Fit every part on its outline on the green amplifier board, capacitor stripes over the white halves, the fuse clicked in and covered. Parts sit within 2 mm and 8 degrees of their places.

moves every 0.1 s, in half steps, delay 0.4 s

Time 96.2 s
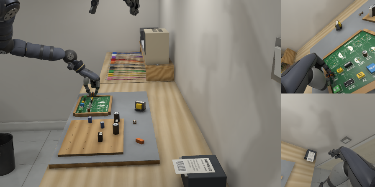C519 R481512455500600500596500472096t515488623i521606624m504606625r487607622l472604602e412491400 L436630623500600500400500496005t515468624i516442626m507456567r490458559l478460553e339559601

L500500500498498499500
L500502500498496499500
L500504500498496499500
L501506498
L501506498
L500506500
hold
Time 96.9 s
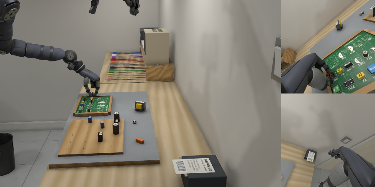C519 R481512455500600500596500472096t515488623i521606624m504606625r487607622l472604602e412491400 L436630623500600499400500494005t515468624i516442626m507456567r490458559l478460553e339559601

hold
L498500499
hold
hold
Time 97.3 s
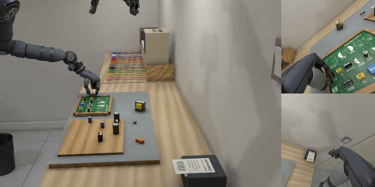C519 R481512455500600500596500472096t515488623i521606624m504606625r487607622l472604602e412491400 L436631623501600499400501494005t515468624i516442626m507456567r490458559l478460553e340560601

hold
L500502500t500497499i500503499
L500506500t500501500i500501500
Lt500502500i500498500
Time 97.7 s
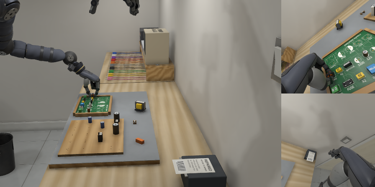C519 R481512455500600500596500472096t515488623i521606624m504606625r487607622l472604602e412491400 L436631623501600499400501494005t515468624i516442626m507456567r490458559l478460553e339560601

Lt500502500i500497500
Lt500503500i499496500
Lt500503500i499495500m500500501r500500501l500500501
L499490498t500501500i499495500m500501503r500502503l500501502
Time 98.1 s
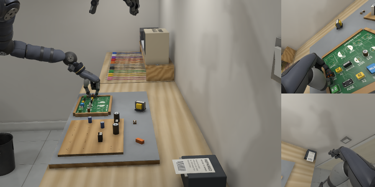C519 R481512455500600500596500472096t515488623i521606624m504606625r487607622l472604602e412491400 L436632623501600499400501494007t515470624i516442626m507456567r490458559l478460553e340560601

L500478494498502499500t500499500m500501505r500502503l501502503
L502462471500504500500m499500505r500502503l501502503
L507450444500506500500t500501500i500498500m499501503r500500502
L507462414500508500500m500500502r500500502l500500502
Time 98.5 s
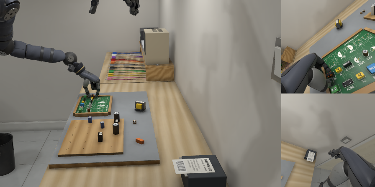C519 R481512455500600500596500472096t515488623i521606624m504606625r487607622l472604602e412491400 L436631623501600499400501494012t515473624i515436626m507456568r490459561l478460554e339560601

L508480398500512500500m500500502r500500502
L509492390500512500500r500500502
L509498388500512500500l500499501
L511502388500512500500
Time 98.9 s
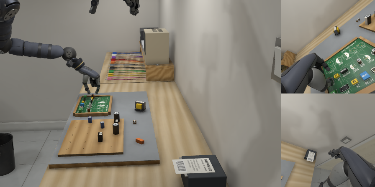C519 R481512455500600500596500472096t515488623i521606624m504606625r487607622l472604602e412491400 L437623612501600499400501498013t515473624i515434626m506457573r490460564l479462557e336559600

L511500390500512500500
L511500390499512502500
L509502390499512502500
L510506392500512500500
